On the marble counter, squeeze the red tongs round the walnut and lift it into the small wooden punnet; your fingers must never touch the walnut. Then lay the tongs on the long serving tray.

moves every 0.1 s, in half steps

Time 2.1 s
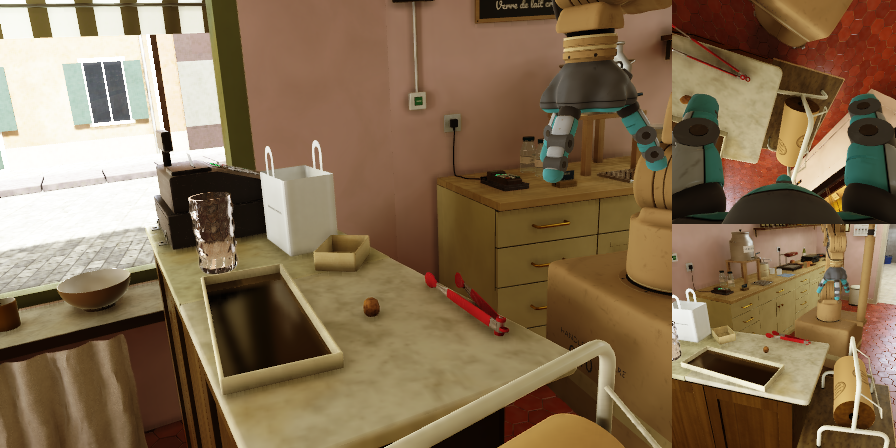C515 R575529417500600500519500402133t500420620i570540620m430540620e662463481

hold
R498504504500504500500t500504500i497498500m503498500
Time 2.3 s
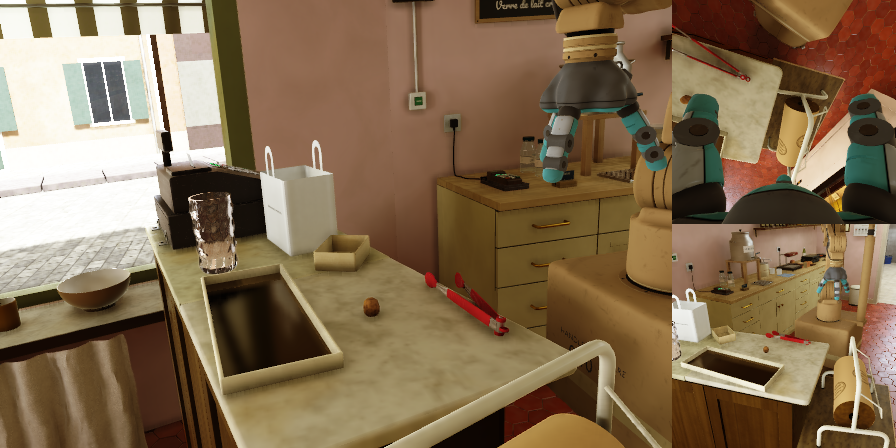C515 R575529417500600500519500402133t500420620i569540620m431540620e662463481

R495510510500512500500t500507500i494496500m506496500
R485522521500526500500t500510500i492495500m508495500
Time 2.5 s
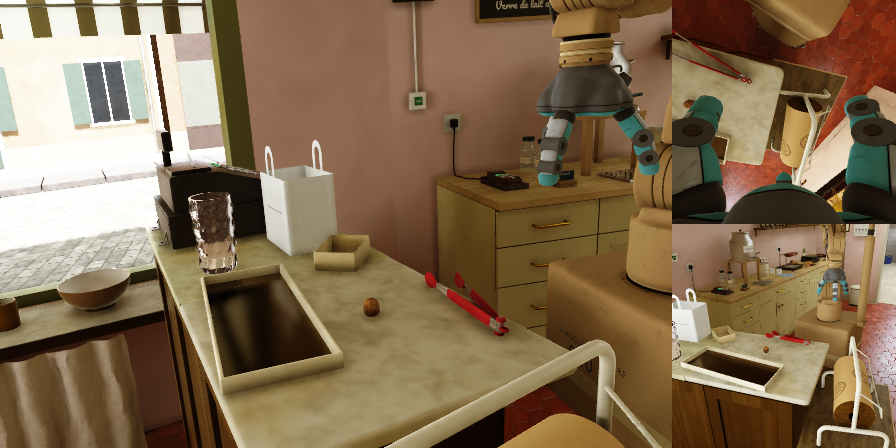C515 R574531419500600500512500401129t500425620i565537620m435537620e662463481

R477538534500542500500t500510499i491495499m509495499
R468552547500558500500t500511499i491495499m509495499
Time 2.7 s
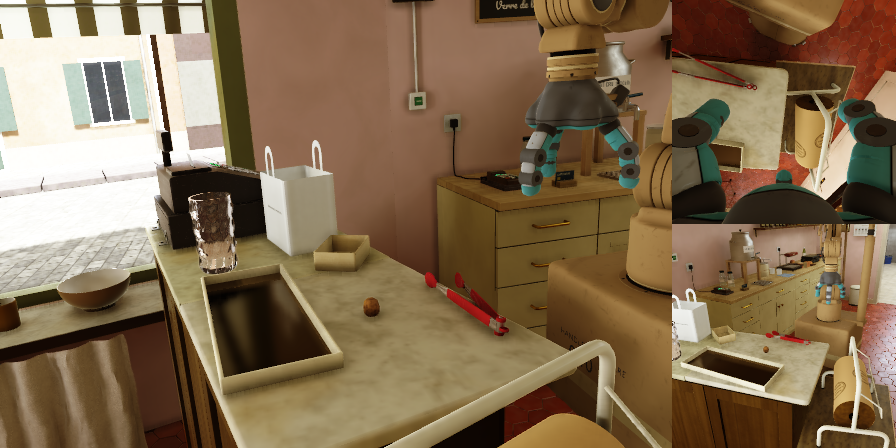C515 R571536423500600500494500400116t500432620i559534620m441534620e663463479

R461564558500572500500t500511499i491495499m509495499
R457572566500578500500t500511500i491495500m509495500
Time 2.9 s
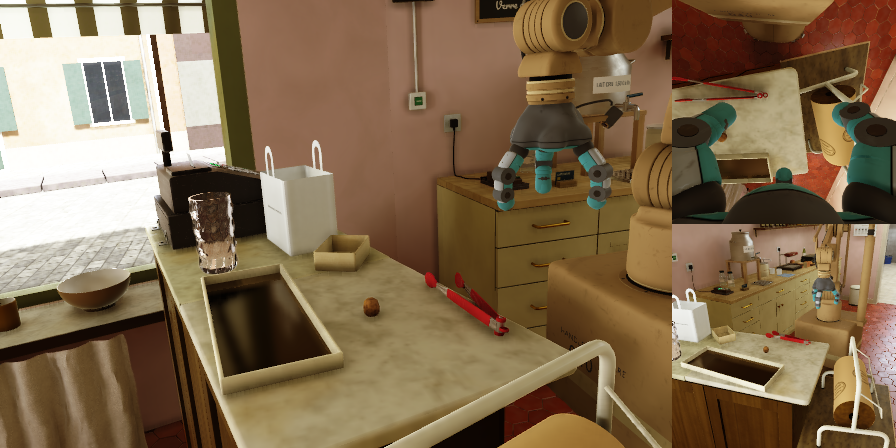C515 R567543429500600499466499406103t500438619i554531619m446531619e662462475

R455574567503582501500i490494500m510494500
R455574567503582501500t500506500i495497500m505497500
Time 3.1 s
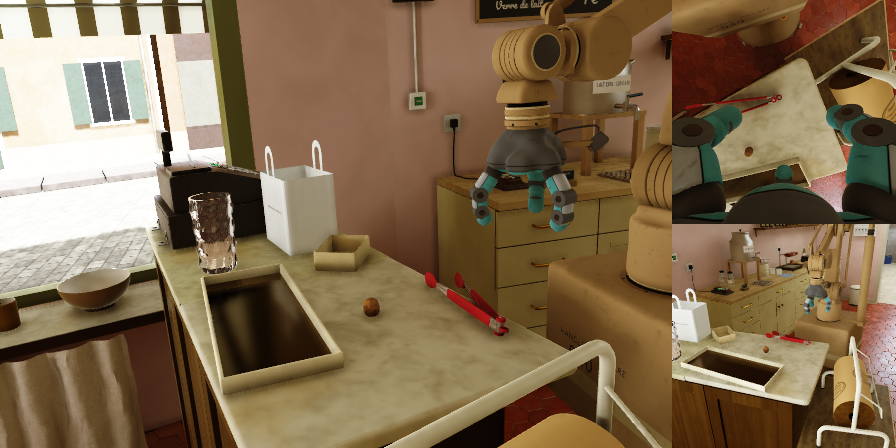C515 R562551437500600500439500421092t500443619i549528620m451528620e658460471

R455574567502582499500t500505500i496497500m504497500
R458566560500574500500t500504500i496497500m504497500
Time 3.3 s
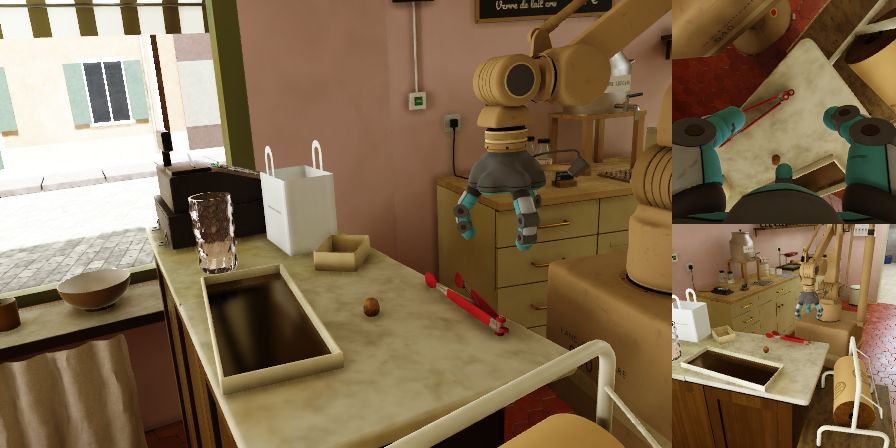C515 R557560444501600499418500443088t500446619i547527620m453527620e651459467

R466554551501562502500t500512499i486492498m514492498
R476538537503544501500t500502500i498499500m502499500
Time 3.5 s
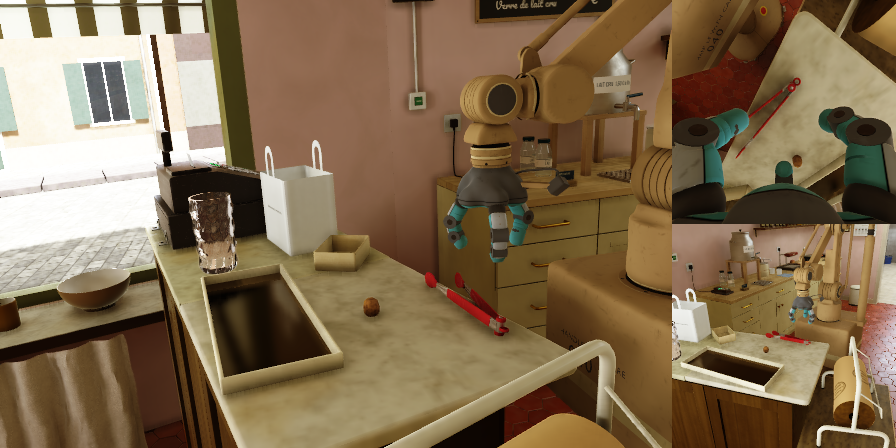C515 R553565449500600499408500462074t500452619i541524619m459524619e644458464

R485524524503528501500t500498500i502501500m498501500
R490512511502514499500
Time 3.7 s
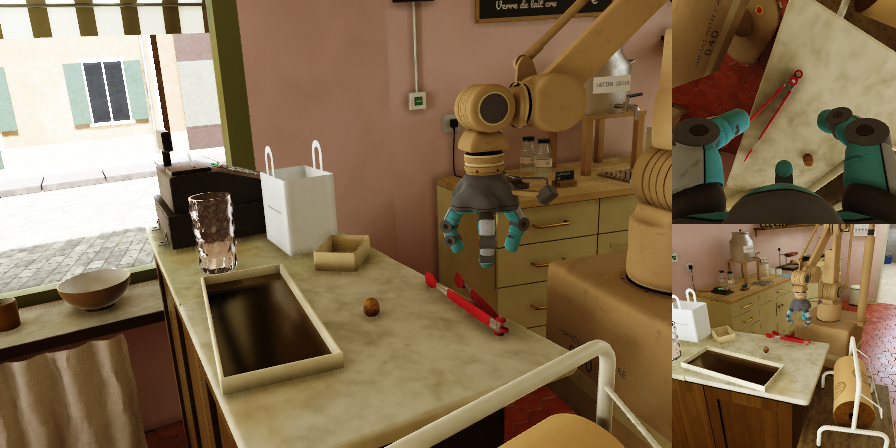C515 R552567451500600500405500470079t500449619i543525619m457525619e640458464

R498504504500504500500
hold
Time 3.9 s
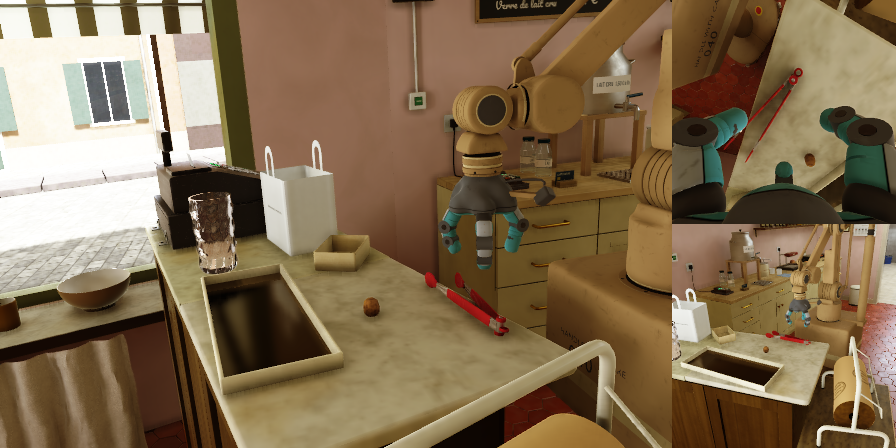C515 R552568451500600500404500471083t500448619i545526619m455526619e639458463

hold
R500500500i500500501m500500501
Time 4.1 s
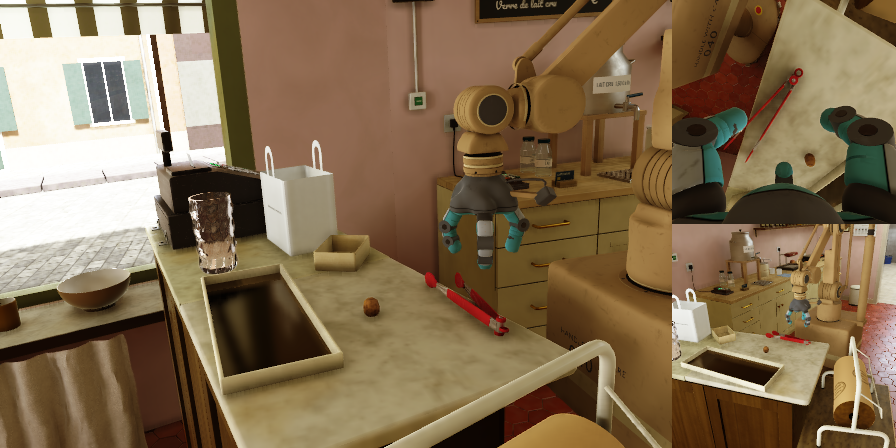C515 R552568451500600500404500471083t500448619i545526619m455526619e639458463

R501508497t500504500i497498500m503498500
R502520496t500505500i496498500m504498500
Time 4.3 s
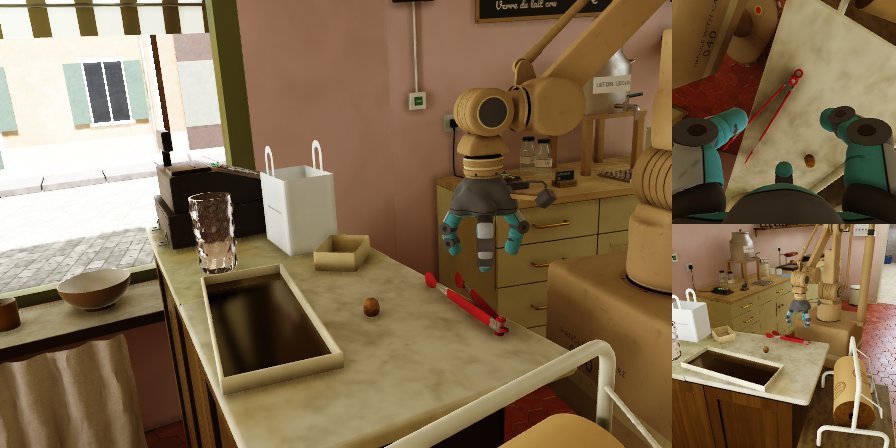C515 R552569451500600500404500470080t500449619i544525620m456525620e638458463

R504540495t500505500i496497500m504497500
R503558493t500505500i496497500m504497500
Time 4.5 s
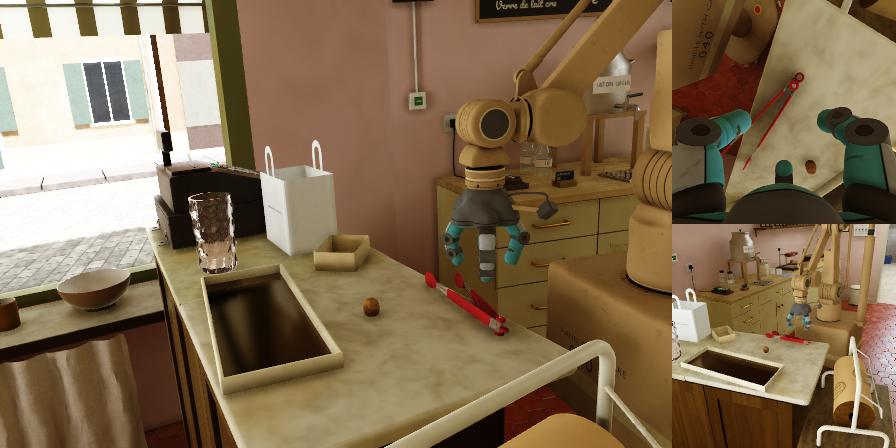C515 R552574450500600500404500470075t500452619i542524620m458524620e635458463

R503564493t500505500i496497500m504497500
R503562493t500503500i496498499m504498499
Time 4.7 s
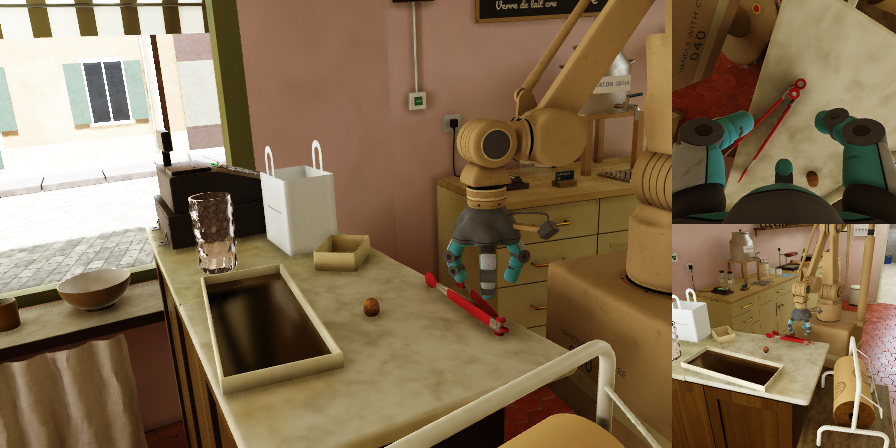C515 R552582450500600500404500470070t500455619i539523620m461523620e627458462

R502550496t500510498i486492496m514492496
R502536499t500501500i499499500m501499500
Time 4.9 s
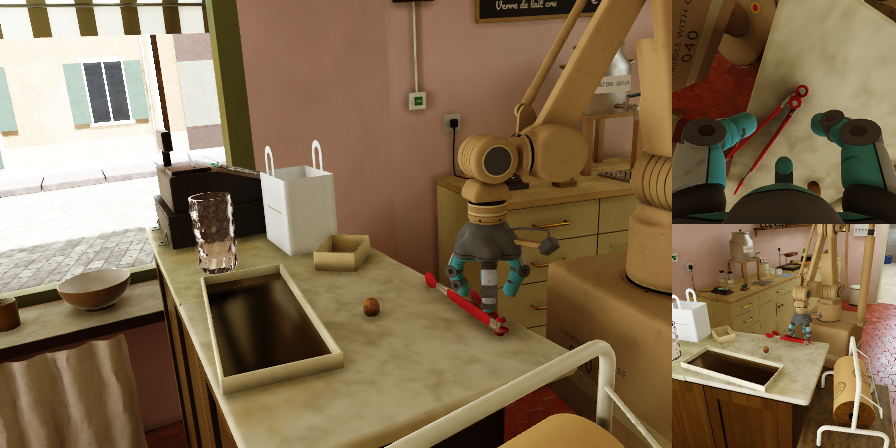C515 R553587449500600500404500470058t500460619i534519618m466519618e620460460

R502522499
R500512500
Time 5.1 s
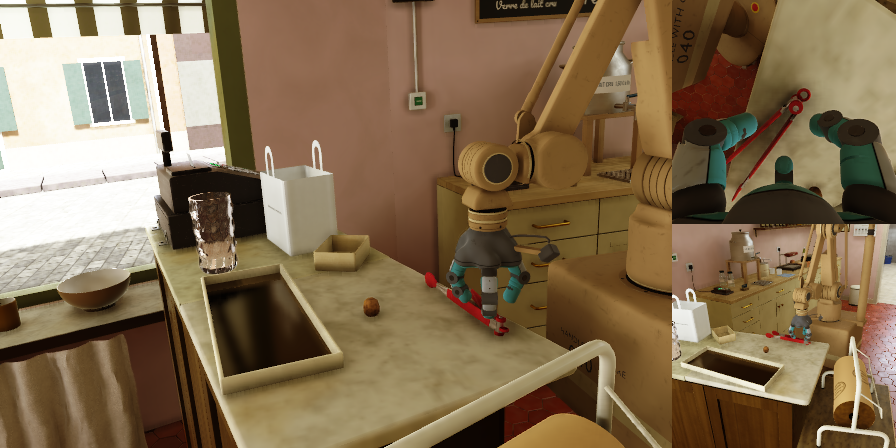C515 R553589449500600500404500470062t500458619i536521619m464521619e617460460

R500506500
hold
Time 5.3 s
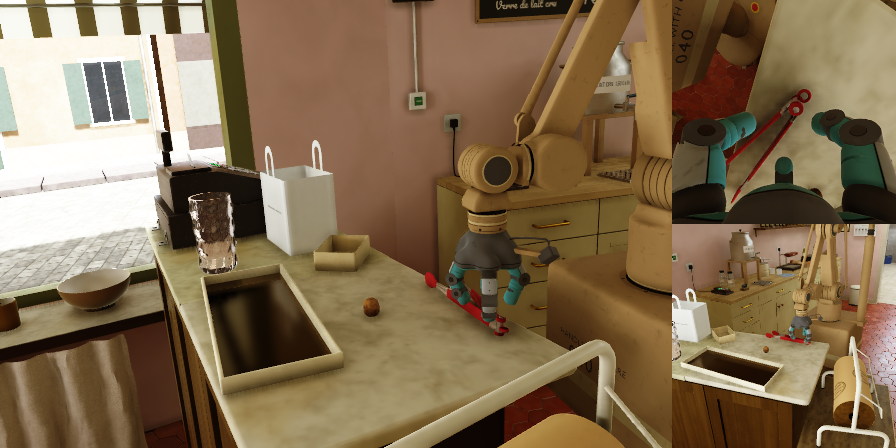C515 R553590449500600500404500470065t500457619i537521619m463521619e616461460

hold
hold
R501506502t500503500i497498500m503498500
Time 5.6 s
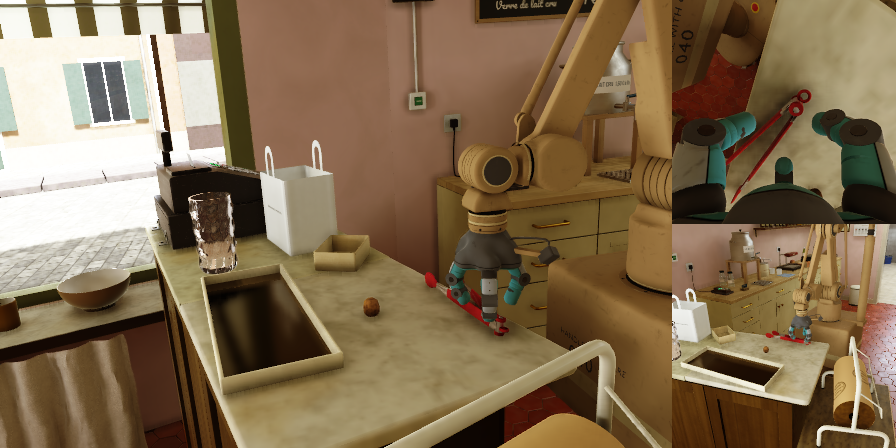C515 R553589449500600500404500470065t500457619i537522619m463522619e616461460

R499514503t500506500i494497500m506497500
R498522501t500509500i491495500m509495500
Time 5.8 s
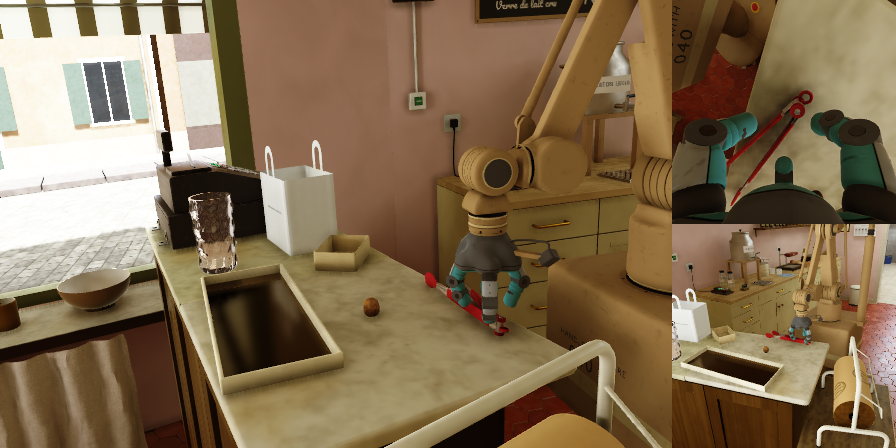C515 R553591449500600500404500470061t500459619i535520619m465520619e614461459

R497528499503500501500t500511500i490494500m510494500
R498526501t500512500i490494500m510494500
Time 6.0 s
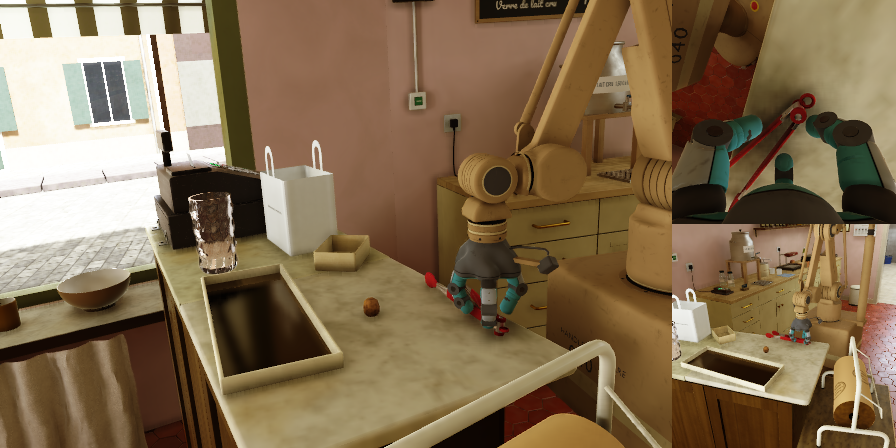C515 R552594449500600501404500470049t500465619i530517620m470517620e610462459

R500518500500500500500t500512500i489494500m511494500
Rt500502499i497498498m503498498
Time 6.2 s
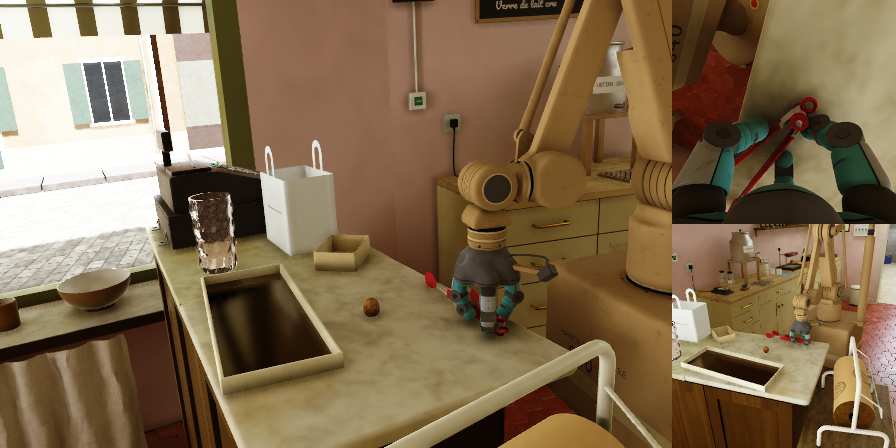C515 R552596449500600501404500470036t500472620i525514620m475514620e607463458

R500502500t500502498i495497497m505497497
Ri495497496m505497496
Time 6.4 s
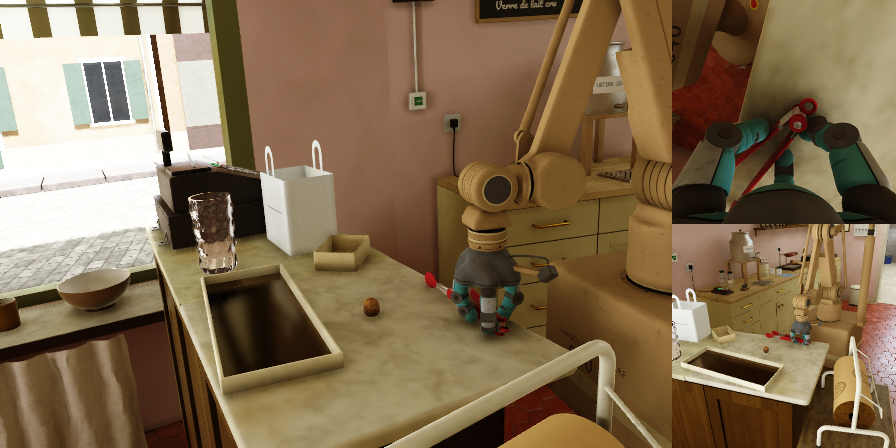C515 R552597449500600501404500470034t500471620i523513619m476514619e606464458

Rt500505498i495497497m506497497
hold
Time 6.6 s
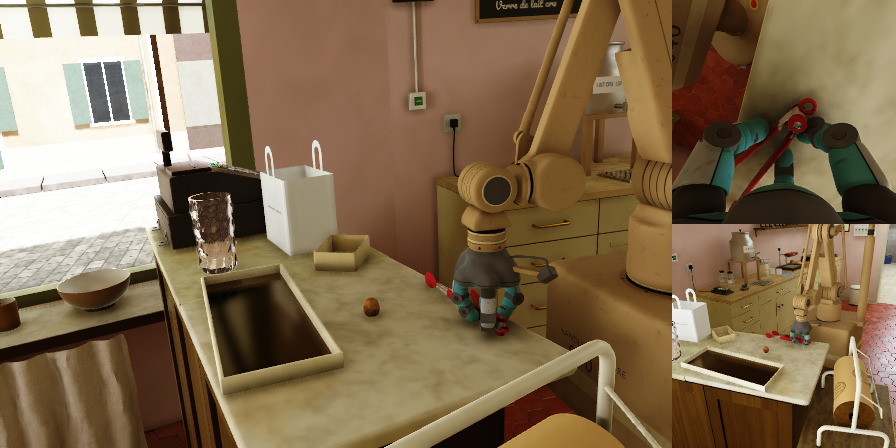C515 R552597449500600501404500470031t500471619i521512618m479512618e606464458

hold
R501488502494500499500t500507497i495497497m505497497
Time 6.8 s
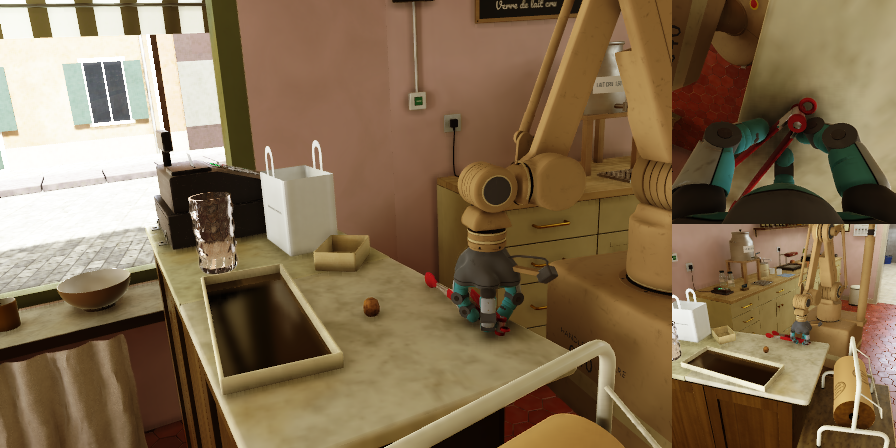C515 R552597449500600500404500470030t500471619i521512617m479512618e606464458

R500472504486500497500
R499452510475500495500
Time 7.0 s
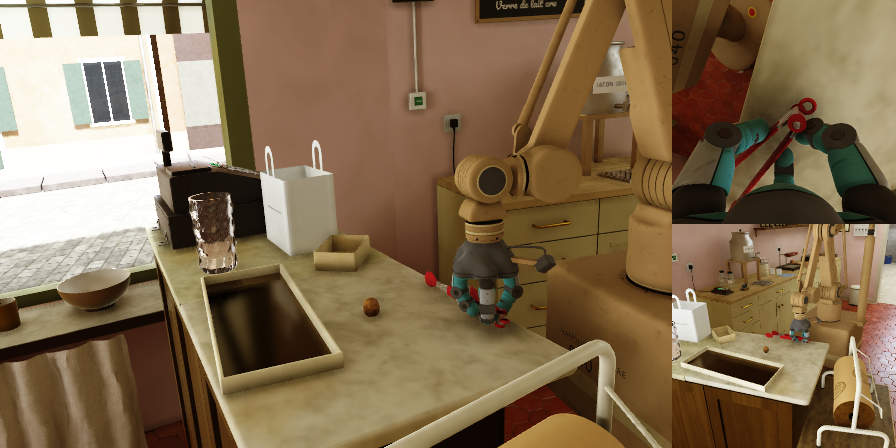C515 R552593450502600493404500470029t500472619i520511617m480512617e609462460

R491434515465504494500
R471420518458512494500
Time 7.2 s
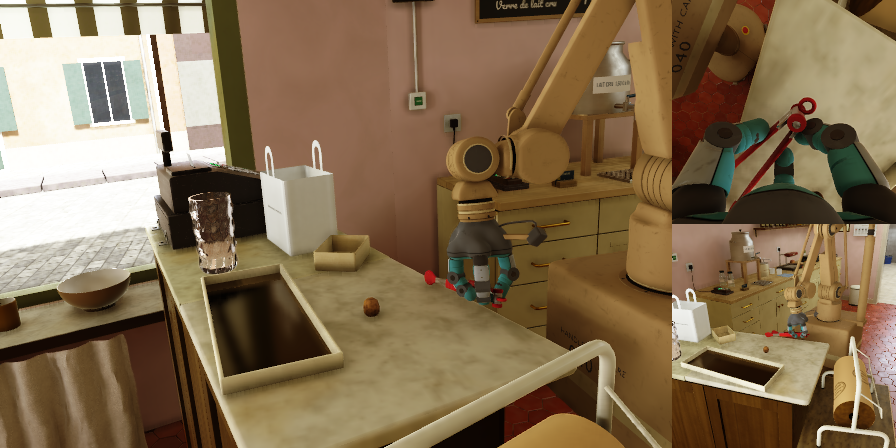C515 R551585452504598479404498473029t500472619i520511617m480512617e616460463

R455416522453522494500
R445418529452528495500
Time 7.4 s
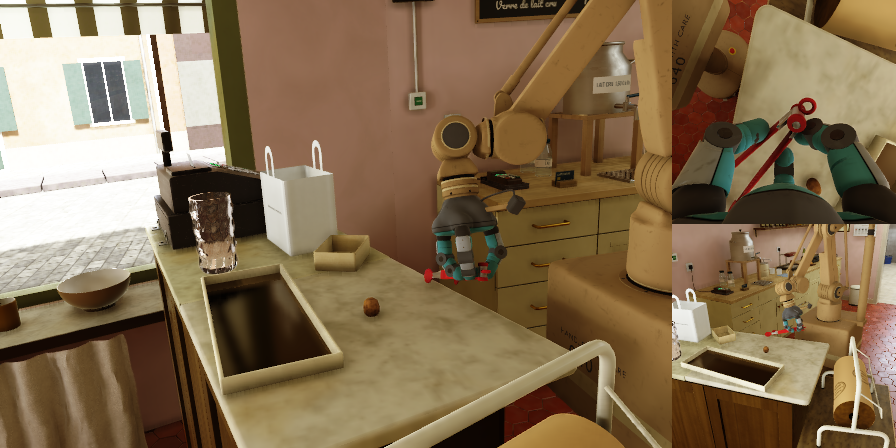C515 R545575454503592462402496483028t500472619i519511617m480512617e620460465

R440422536453530497500
R443428544453530502500
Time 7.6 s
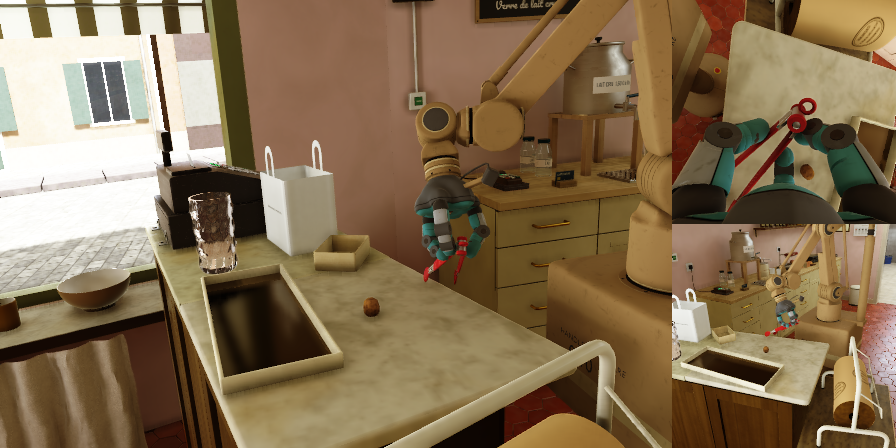C515 R539567458499584446400495494028t500472619i519511617m480511617e620460467

R447434551453532504500
R454440558453532509500
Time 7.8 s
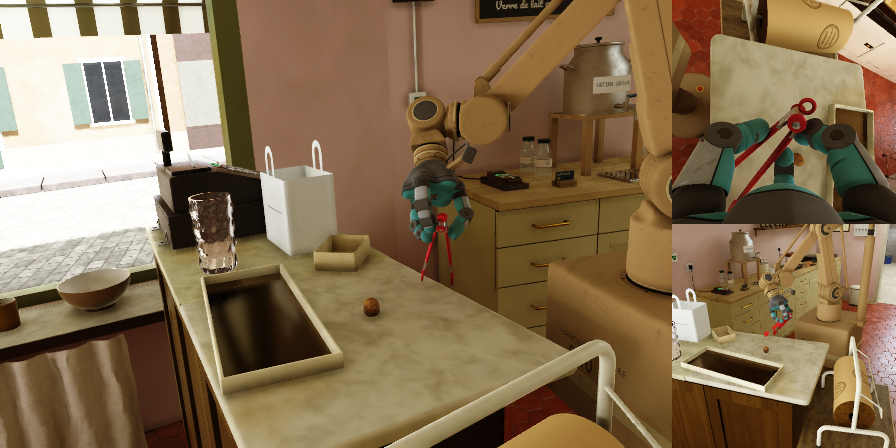C515 R533560464490574433400494507028t500472619i519511617m480511617e618460470

R462446563454532510500
R474454567454532513500
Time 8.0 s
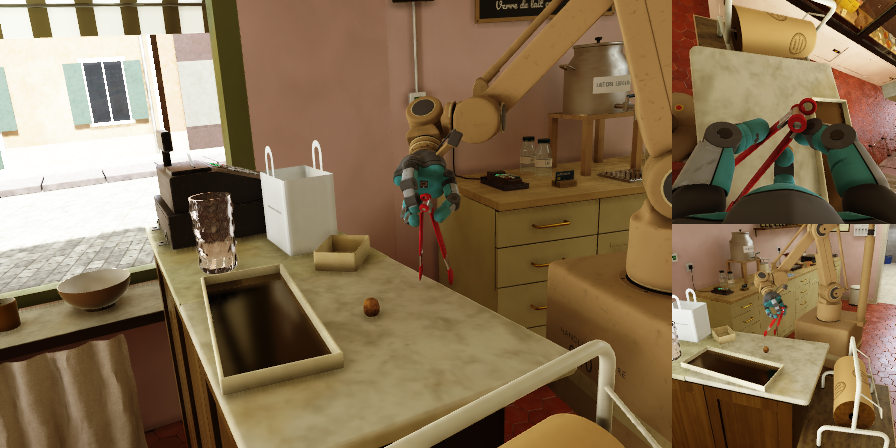C515 R529554471479561423402492520028t500472619i519511617m481511617e616461474

R483460570456532517500
R493466571457532518500
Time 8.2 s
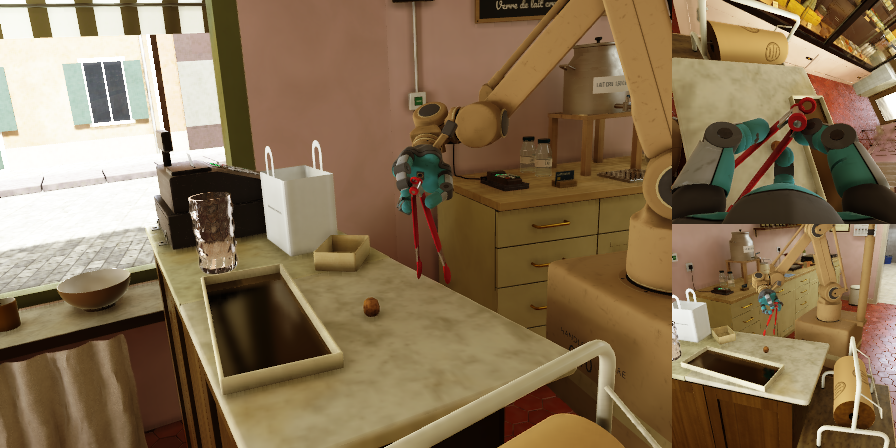C515 R528550479466546418406490533028t500472619i519511617m481511617e615462478

R503474572456532521500
R516482568460532523500
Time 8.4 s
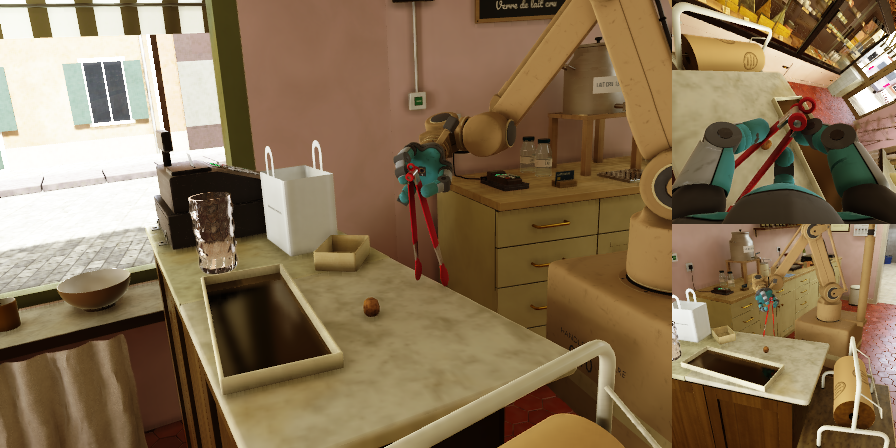C515 R529547486453529417412490546028t500472619i519511617m481511617e613463483

R525488565463530524500
R531488551469524522500
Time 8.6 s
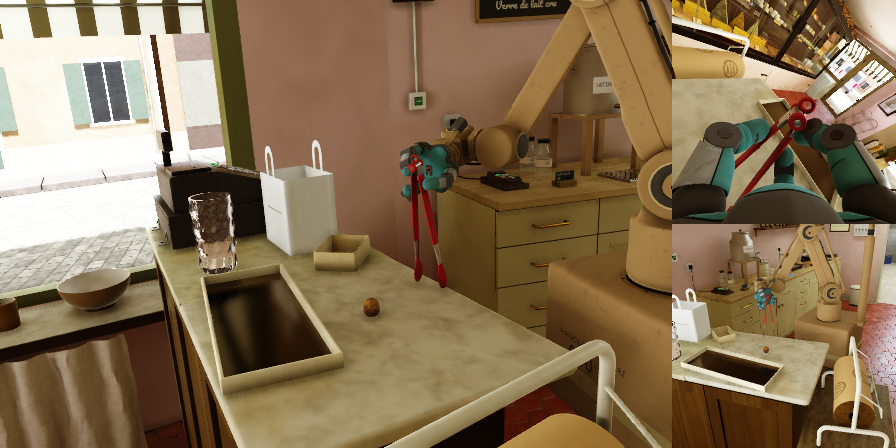C515 R532546493442514420419489557027t500472619i519511616m481511617e612465488

R529486538477518520500
R519480521486510511500
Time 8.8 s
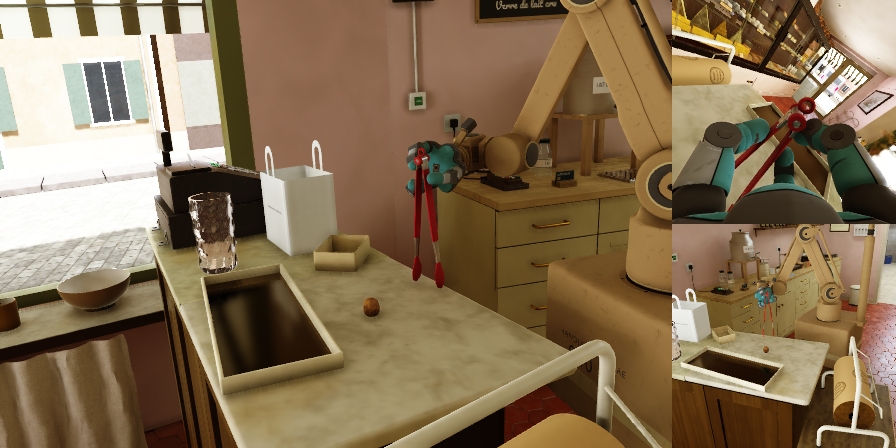C515 R535544497437504423423488562027t500472619i519511616m481511617e611467492

R506474506494504506500
R492474484
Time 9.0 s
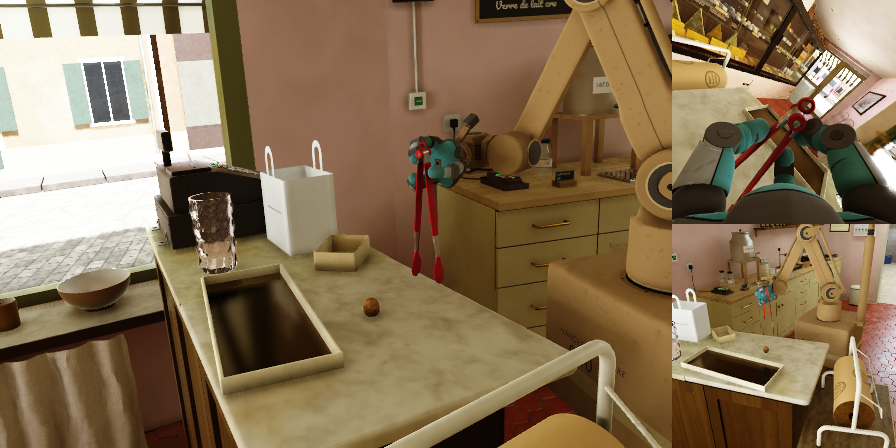C515 R535541497436502423424488563027t500472619i519511616m481511617e612466492

R481478463498502501500
R468486440500504500500
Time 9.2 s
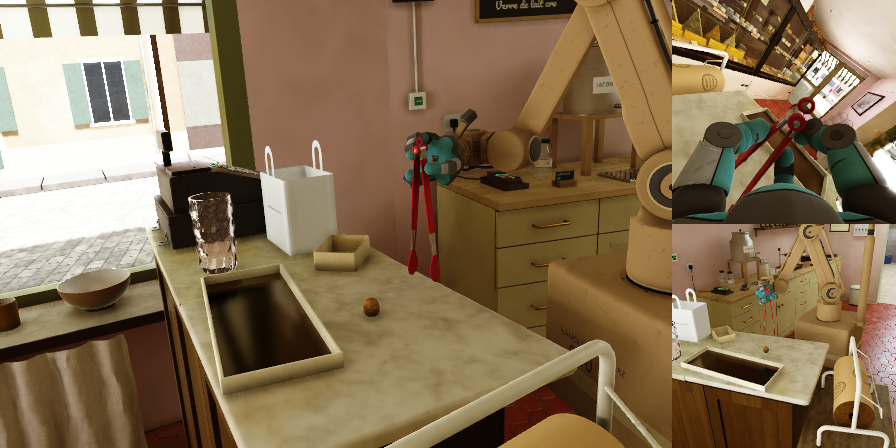C515 R532539492435502424424488564027t500472619i519511616m481511617e614465488

R459494422500506500500
R457498418500508500500
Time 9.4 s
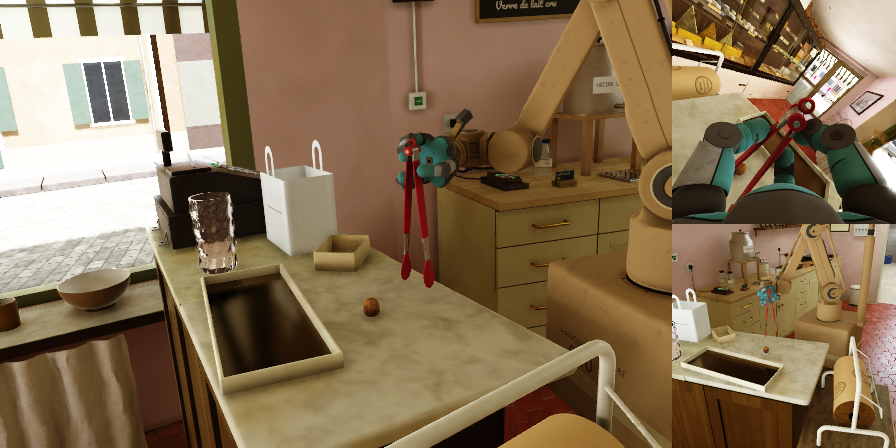C515 R527539483434502425426488566027t500472619i519511616m481511617e613464484

R461498428500508500500
R474500448
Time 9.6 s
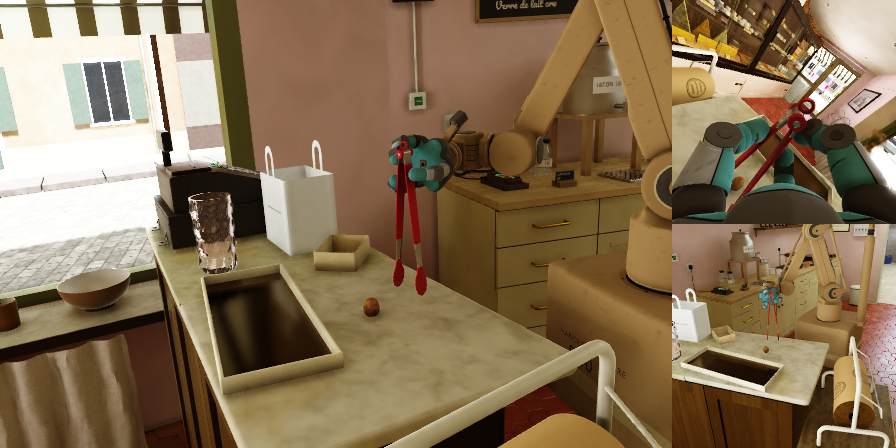C515 R523539475432502427427488568027t500472619i519511616m481511617e613463481

R485500469500502500500
R491500487
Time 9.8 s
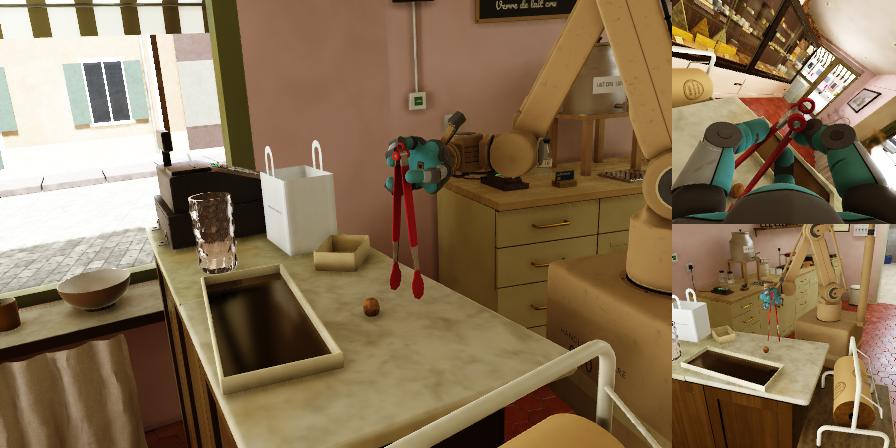C515 R522539473431502427428488568027t500472619i519511616m481511617e613463479

hold
hold
hold
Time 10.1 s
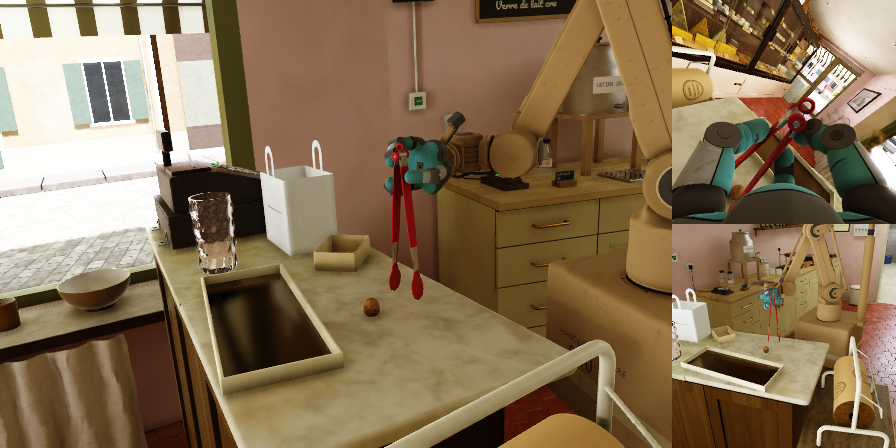C515 R522539473431502427428488568027t500472619i519511616m481511617e613463479

R497498499
R489498498
